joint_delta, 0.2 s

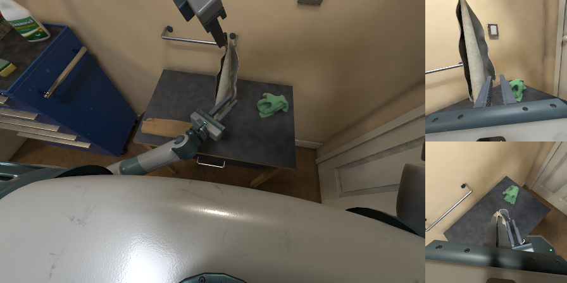R joints 118 -1 -98 102 95 -98 154, 543 56 1196, 41 -29 -86, -79 -59 -17, 2. L joints 8 29 -54 129 141 37 -122, 519 -2 975, 85 -53 -1, -53 -85 0, 21. Torso joints 769. Base. Camera 114 11 1471, 41 6 -91, 15 -99 0

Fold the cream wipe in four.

R500500500500500500500502 L515490497486510501497500 B500500500
